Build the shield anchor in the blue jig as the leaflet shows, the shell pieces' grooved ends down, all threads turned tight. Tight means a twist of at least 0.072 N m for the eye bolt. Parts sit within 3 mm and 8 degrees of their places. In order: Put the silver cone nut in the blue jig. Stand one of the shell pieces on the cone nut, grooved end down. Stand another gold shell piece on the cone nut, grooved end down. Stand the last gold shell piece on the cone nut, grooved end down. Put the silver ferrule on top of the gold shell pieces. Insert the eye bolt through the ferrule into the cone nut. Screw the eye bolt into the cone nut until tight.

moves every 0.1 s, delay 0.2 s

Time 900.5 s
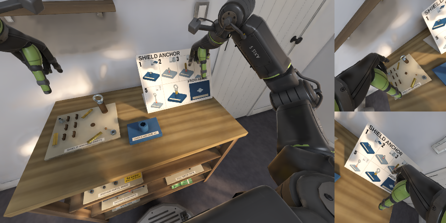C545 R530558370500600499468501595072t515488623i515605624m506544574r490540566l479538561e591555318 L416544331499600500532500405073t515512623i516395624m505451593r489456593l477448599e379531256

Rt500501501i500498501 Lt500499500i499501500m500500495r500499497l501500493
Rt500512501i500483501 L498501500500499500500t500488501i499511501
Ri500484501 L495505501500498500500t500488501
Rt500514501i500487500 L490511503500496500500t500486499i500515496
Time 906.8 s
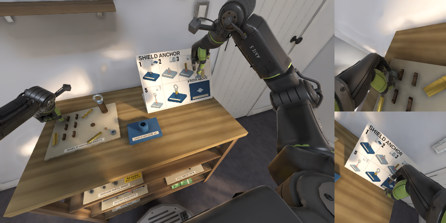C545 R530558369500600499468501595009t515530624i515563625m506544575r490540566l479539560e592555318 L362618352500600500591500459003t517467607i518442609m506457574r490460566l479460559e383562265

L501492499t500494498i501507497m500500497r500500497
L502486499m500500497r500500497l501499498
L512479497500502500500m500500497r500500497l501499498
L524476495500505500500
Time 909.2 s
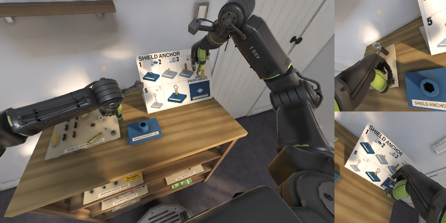C545 R530558369500600499468501595009t515530624i515563625m506544575r490540566l479539560e592555318 L446598340501600500563500422000t517460606i519449607m507456571r490460563l479461557e397554280

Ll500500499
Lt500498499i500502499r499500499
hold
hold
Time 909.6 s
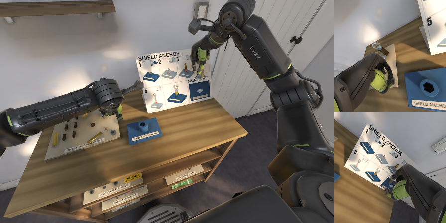C545 R530558369500600499468501595009t515530624i515563625m506544575r490540566l479539560e591555318 L446598341501600500563500422000t517460606i519449608m507456569r490459561l479460555e397554280

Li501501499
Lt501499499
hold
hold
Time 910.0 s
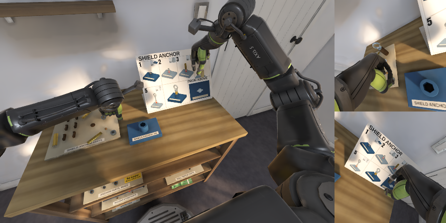C545 R530558369500600499468501595009t515530624i515563625m506544575r490540566l479539560e591555318 L446598341501600500563500422000t517460606i519449608m507456569r490459560l478460555e397554280

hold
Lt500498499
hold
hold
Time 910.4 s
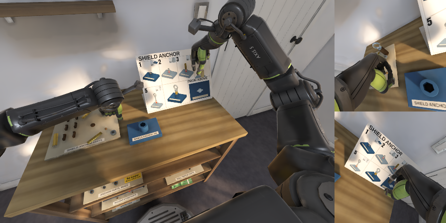C545 R530558369500600499468501595009t515530624i515563625m506544575r490540566l479539560e591555318 L446598341501600500563500422000t518461606i520449607m507457569r490459560l478460555e397554280

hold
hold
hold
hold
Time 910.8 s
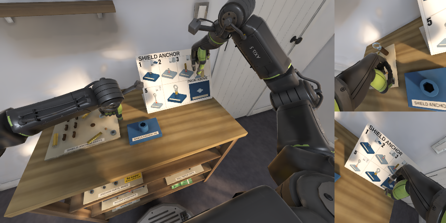C545 R530558369500600499468501595009t515530624i515563625m506544575r490540566l479539560e591555318 L446598341501600500563500422000t518461606i520449607m507457569r490459560l478460555e397554280

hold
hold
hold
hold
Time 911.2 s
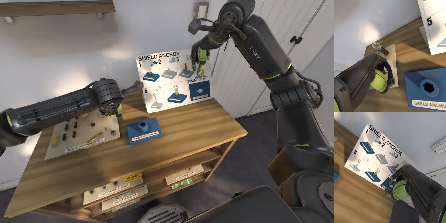C545 R530558369500600499468501595009t515530624i515563625m506544575r490540566l479539560e591555318 L446598341501600500563500422000t518461606i520449607m507457569r490459560l478460555e397554280

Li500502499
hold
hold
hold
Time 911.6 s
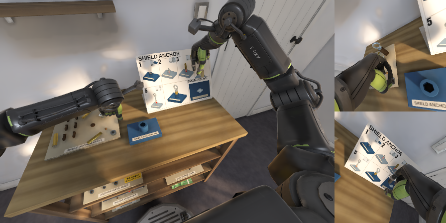C545 R530558369500600499468501595009t515530624i515563625m506544575r490540566l479539560e591555318 L446598341501600500563500422000t518461606i520449607m507457569r490459560l478460555e397554280

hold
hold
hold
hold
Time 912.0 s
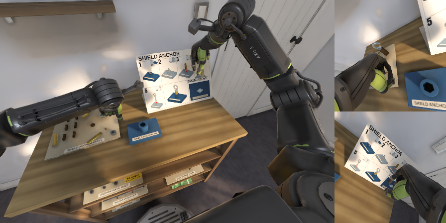C545 R530558369500600499468501595009t515530624i515563625m506544575r490540566l479539560e591555318 L446598341501600500563500422000t518461606i520449607m507457569r490459560l478460555e397554280

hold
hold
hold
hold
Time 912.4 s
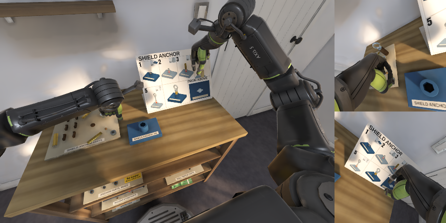C545 R530558369500600499468501595009t515530624i515563625m506544575r490540566l479539560e591555318 L446598341501600500563500422000t518461606i520449607m507457569r490459560l478460555e397554280

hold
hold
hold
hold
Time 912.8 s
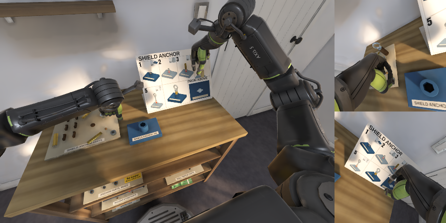C545 R530558369500600499468501595009t515530624i515563625m506544575r490540566l479539560e591555318 L446598341501600500563500422000t518461606i520449607m507457569r490459560l478460555e397554280

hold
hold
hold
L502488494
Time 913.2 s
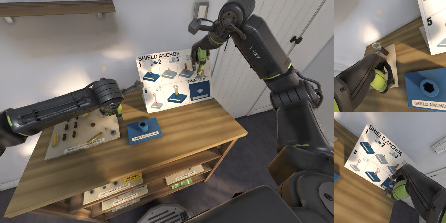C545 R530558369500600499468501595009t515530624i515563625m506544575r490540566l479539560e591555318 L446598341501600500563500422000t518461606i520449607m507457569r490459560l478460555e397554280

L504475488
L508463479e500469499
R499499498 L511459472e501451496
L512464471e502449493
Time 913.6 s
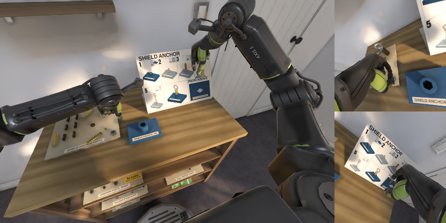C545 R530558369500600499468501595009t515530624i515563625m506544575r490540566l479539560e592555318 L447593338501600500563500422000t518461606i520449607m507457569r490459560l478460555e397552279

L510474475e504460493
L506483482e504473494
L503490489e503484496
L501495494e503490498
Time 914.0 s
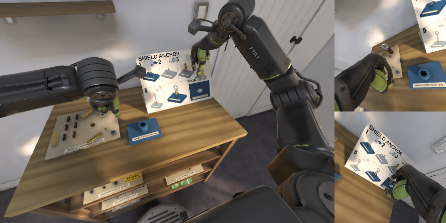C545 R530559369500600499468501595009t515530624i515563625m506544575r490540566l479539560e591555318 L452578327501600501563500422000t518461606i520449607m507457568r490459560l478460555e397533277

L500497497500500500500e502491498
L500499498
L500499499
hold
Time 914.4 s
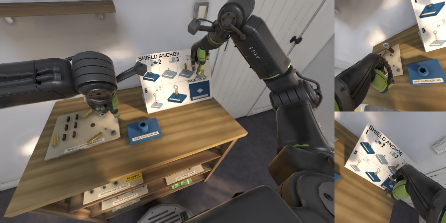C545 R530559370500600499468501595009t515530624i515563625m506544575r490540566l479539560e591555318 L453576324501600500563500422000t518461606i520449607m507457568r490459560l478460555e398527275

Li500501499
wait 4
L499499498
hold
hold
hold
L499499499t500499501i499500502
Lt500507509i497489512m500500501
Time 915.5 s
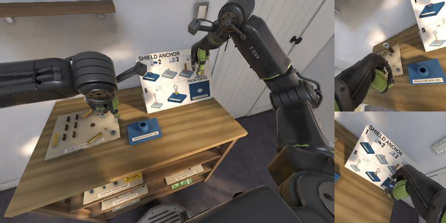C545 R530559369500600499468501595009t515530624i515563625m506544575r490540566l479539560e591555318 L453576324501600500563500422000t518461606i520449607m507457568r490459560l478460555e398526275

Lt497525518i495468519m500500502r500500502l501500501
Lt499540517i495453514r500500503l500500502
Lt498540509i498458504m500500502r500499504l500500503
Lt501530500m500500504
Lt499515498i501490498r500500502l500500502
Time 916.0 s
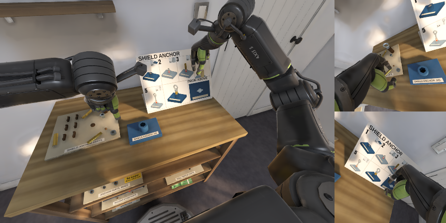C545 R530559369500600499468501595009t515530624i515563625m506544575r490540566l479539560e591555318 L453576325501600500563500422029t516482623i515419626m507457570r490459562l479460556e398526275

Lt499507498
Lr500501501
L499499498t500495501i501503501r500501501l501501501
L501497493502504501500t500483501i500512501e499491495
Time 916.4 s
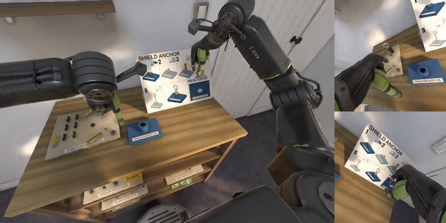C545 R530559369500600499468501595009t515530624i515563625m506544575r490540566l479539560e591555318 L453576325501600500563500422070t515511623i515395624m507457574r490459565l478460559e398526275

L504494486504509503500i500512501e498483490
L502495478507515506500t500487500i500510500e491486485
L496500473509521508500t500488500i500510500e481496480
L486509485510524509500t500485500i500511500
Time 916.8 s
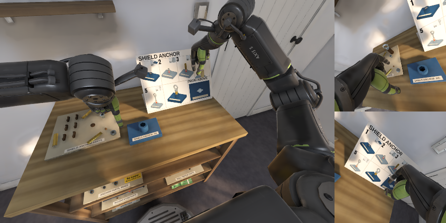C545 R530559369500600499468501595009t515530624i515563625m506544575r490540566l479539560e591555318 L454574321498600505555505417049t515496624i515408626m507457574r490460566l479461559e396521271

L477519503509525510500t500485500i500511500
L474525515508525512500i500510500
L475525520508525513500t500499500i500510500
L477524521508524514500t500499500i500505500
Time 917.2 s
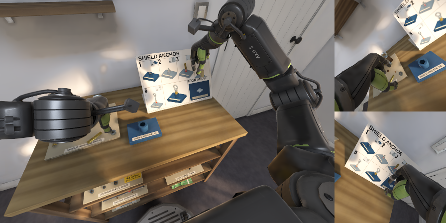C545 R530558370500600499468501595009t515530624i515563625m506544575r490540566l479539560e591555319 L448578318489597520525522406030t515483624i515419626m507457574r490460566l479461559e386525264

L477523522508523515500t500502500
L478523524507523516500t500495499i500505499m500500499r500500499
L477522525506522517500t500501500i500502500m499500500r501500500
L477522526506522518500t500496500i500506499r500500499
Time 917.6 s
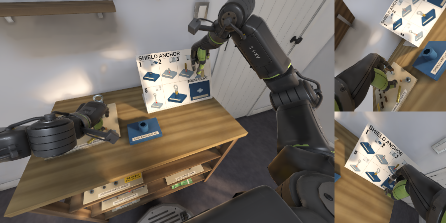C545 R530558370500600499468501595009t515530624i515563625m506544575r490540566l479539560e591555318 L438589328479591536484533407023t515480624i515426626m507457574r490460566l479461559e376536254

L478522527505521519500t500500501i500501500m500500501r500500501e497508497
L479522527505520520500i500499500e501503504
L480521527504519521500i500498500
L481520526503517520500
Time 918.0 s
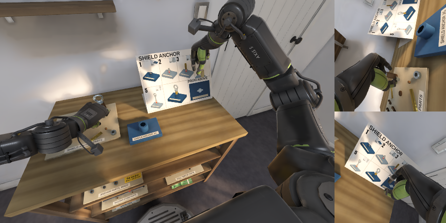C545 R530559370500600499468501595009t515530624i515563625m506544575r490540566l479539560e592556318 L428599340470580552445530422018t515477624i515431625m506457574r490460566l479461559e373542250

L483517524503515518500
L487513519502511515500
L490510513501508512500
L494506509501506509500
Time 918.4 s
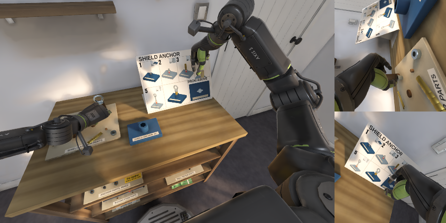C545 R530559370500600499468501595009t515530624i515563625m506544575r490540566l479539560e592556318 L419609353462565566419511443020t515478625i515429625m506457574r490460566l479461559e376543255

L495504507501504507500
L497502505501502504500
L498501502
hold
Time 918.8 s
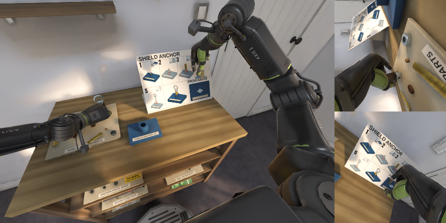C545 R530559369500600499468501595009t515530624i515563625m506544575r490540566l479539560e592556318 L416612357460559570413500450020t515478625i515429625m506457574r490460566l479461559e378544258

L500498499500500500500
hold
hold
hold
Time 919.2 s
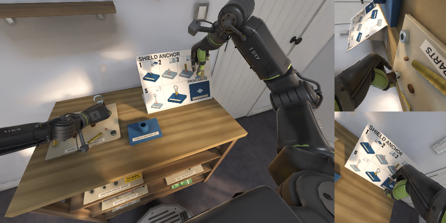C545 R530559369500600499468501595009t515530624i515563625m506544575r490540566l479539560e592556318 L416612358460559570413500450020t515478625i515429625m506457574r490460566l479461559e378544258

hold
L497507501
L495514502
L496514503
L497509503
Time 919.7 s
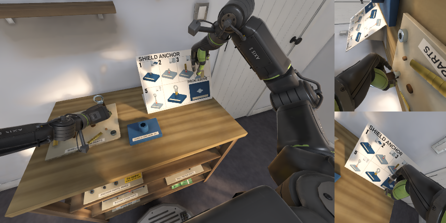C545 R530559369500600499468501595009t515530624i515563625m506544575r490540566l479539560e592556318 L415615358460559570413500450020t515478625i515429625m506457574r490460566l479461559e378545259

L499504501
hold
hold
hold
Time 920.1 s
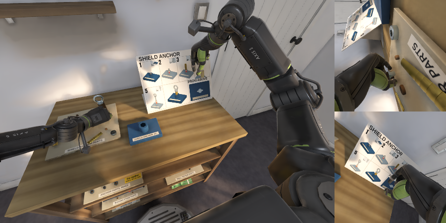C545 R530559369500600499468501595009t515530624i515563625m506544575r490540566l479539560e592556318 L414619360460559570413500450020t515478625i515429625m506457574r490460566l479461559e378550259

hold
Lt500493499i500504500
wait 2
Lt500496500i500504500
hold
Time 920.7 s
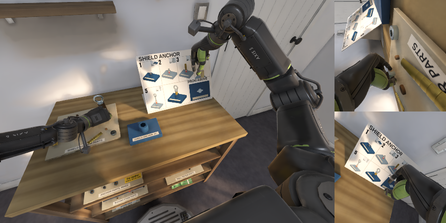C545 R530559369500600499468501595009t515530624i515563625m506544575r490540566l479539560e592556318 L414619360460559570413500450013t515472624i516432625m506457574r490460566l479461559e378549259

Lt500498500i500504500
Lt500497500i500504500
Lt500497500i500504500
Lt500497500i500504500
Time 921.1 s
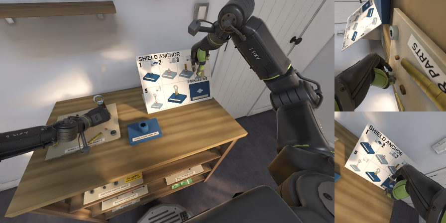C545 R530559369500600499468501595009t515530624i515563625m506544575r490540566l479539560e592556318 L414619360460559570413500450007t515469624i516436625m506457574r490460566l479461559e378549259

Lt499496500i500504500
Lt500498499i500502499r500500499
Lt500495498i500505498m500500497r500500497l500500498
L500495499t501497499i501503499
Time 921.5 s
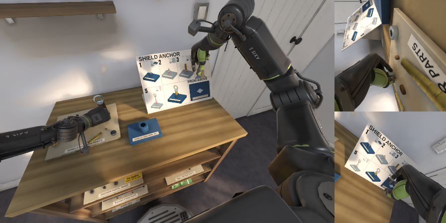C545 R530559369500600499468501595009t515530624i515563625m506544575r490540566l479539560e592556318 L414619360460559570413500450004t515467625i515438626m506457574r490460566l479461559e378549259

L500489499t501495499i501505499m500500497r500500497l500500497
L500483499500498495500m500500497r500500497
L500478499500495487500t500495499m500500497l501499498
L499474499500490479500i500505499m500500497r500499498l501499498
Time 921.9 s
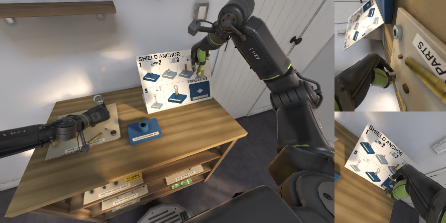C545 R530559369500600499468501595009t515530624i515563625m506544575r490540566l479539560e592556318 L414616360460559570413501450004t515467624i516439625m507456571r490460563l479461557e378548259

L499471498499486472500t500494499m500500497r500499498e494495488
L499469497497484469500l500499498e494492487
L500467497496483469500i501506498r500499498
L501468495495481470500m500500499
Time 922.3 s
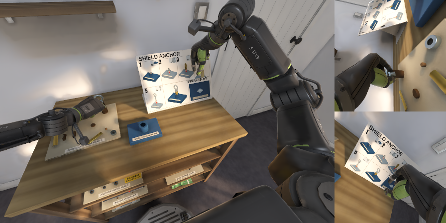C545 R530559369500600499468501595009t515530624i515563625m506544575r490540566l479539560e592555318 L414605359472572563428528436004t515467624i515439626m507456568r490459561l479460555e376545255

L503471492494480471500
L503485491492480472500t501493498m500500499
L503507491491480472500r499499499l500500499
L502523493489478473500m500499499e500516504
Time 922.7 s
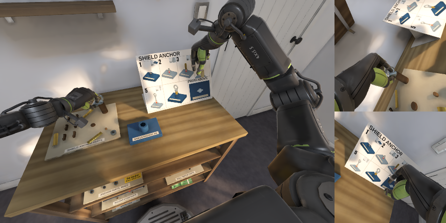C545 R530558369500600499468501595009t515530624i515563625m506544575r490540566l479539560e592555318 L416592356492586551467546417004t515467625i516440625m507456567r490459559l479459553e373542250

L500528496488478475500i501507498m500499499e503514509
L500528499487478477500t501492498m500499498r500500499
L500528499485478478500l500500499
L499524499486481481500i501508498r500499499
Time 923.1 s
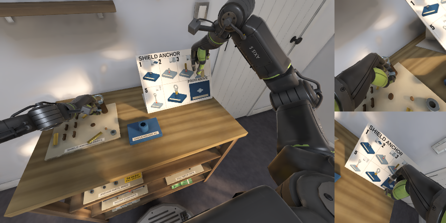C545 R530558370500600499468501595009t515530624i515563625m506544575r490540566l479539560e592555318 L417603354513593535514534407004t515466624i516439625m507455565r490458558l478459553e373547251

L499518499489485485500m500500499r500499499l500499499
L499513499491489489500r500499499
L499510499493492493500t501491497i502509497m500500499
L500506499495495496500r500500499
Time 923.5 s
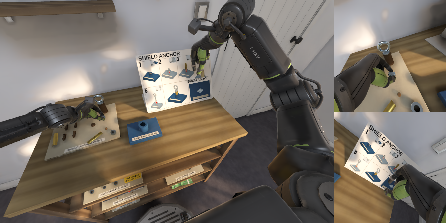C545 R530558369500600499468501595009t515530624i515563625m506544575r490540566l479539560e592555318 L417613353531592523544508411004t515466624i515439625m507455564r490457557l478459552e376551255

L500502499498497498500
Li501509497
L500499499500500500500t501490497
hold
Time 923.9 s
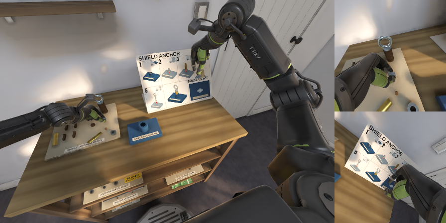C545 R530558369500600499468501595009t515530624i515563625m506544575r490540566l479539560e592555318 L417615353534592520551500414003t515466624i516440625m507455563r490457556l478458551e377552257

hold
hold
hold
L501498499
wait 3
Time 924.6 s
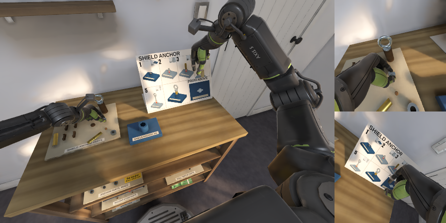C545 R530558369500600499468501595009t515530624i515563625m506544575r490540566l479539560e592555318 L418615353534592520551500414003t515466624i516440625m507455563r490457556l478458551e377552257

L500501499501500499500
L499503499502500497500
L499504499502500497500
L499503499501500498500e500502500
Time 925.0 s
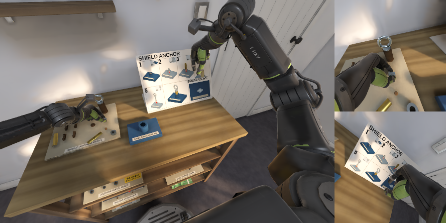C545 R530558369500600499468501595009t515530624i515563625m506544575r490540566l479539560e592555318 L418616353535591521551500414003t515466624i516440625m507455563r490457556l478458551e377552257

Le500499500
L500499499501500499500
hold
hold
